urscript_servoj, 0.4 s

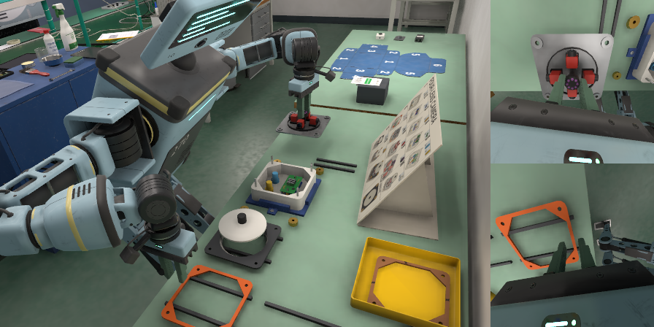R joints 124 104 -92 142 -90 90 -47, 285 -412 61, 0 1 -100, -100 7 0, 24. L joints 121 63 -74 129 99 -102 49, 399 273 131, 0 0 -100, -31 -95 0, 27. Torso joints 336. Base. Camera 668 -869 700, -33 77 -55, 93 35 -7
servoj([2.1662, 1.8124, -1.5991, 2.4853, -1.5629, 1.5752, -0.8237]) # right
rq_move(200) # right
servoj([2.1066, 1.1002, -1.2954, 2.2468, 1.7265, -1.7790, 0.8515]) # left
rq_move(194) # left
set_torso([0.336])
set_base([0.000, 0.000, 0.0000])

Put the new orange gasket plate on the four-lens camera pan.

servoj([2.0832, 1.8042, -1.6785, 2.4780, -1.6784, 1.4604, -0.8183]) # right
servoj([2.1085, 1.1000, -1.2940, 2.2469, 1.7289, -1.7807, 0.8522]) # left
rq_move(254) # left
